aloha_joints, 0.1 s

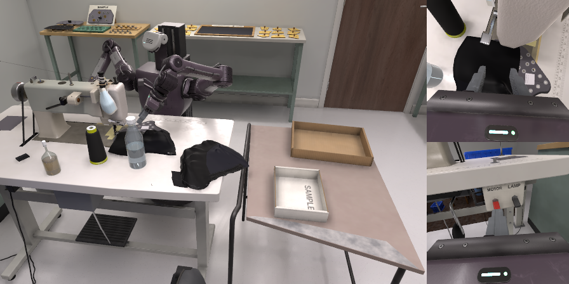R joints 55 140 -104 131 36 13 -94, 363 -506 687, 99 1 -14, 1 -100 0, 0. L joints 135 43 -106 80 -72 47 -106, 561 147 869, 22 -58 -79, -94 -35 -1, 46. Torso joints 308. Base. Camera 1618 838 1528, -80 -27 -54, -32 95 0
[2.361, 0.746, -1.846, 1.389, -1.253, 0.826, -1.856, 0.42, 0.966, 2.445, -1.811, 2.291, 0.630, 0.230, -1.638, 0.00, 0.308, 0.000, 0.000, 0.000]

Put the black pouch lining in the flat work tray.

[2.286, 0.799, -1.793, 1.519, -1.182, 0.715, -1.739, 0.42, 0.965, 2.445, -1.810, 2.291, 0.630, 0.230, -1.637, 0.00, 0.308, 0.000, 0.000, 0.000]
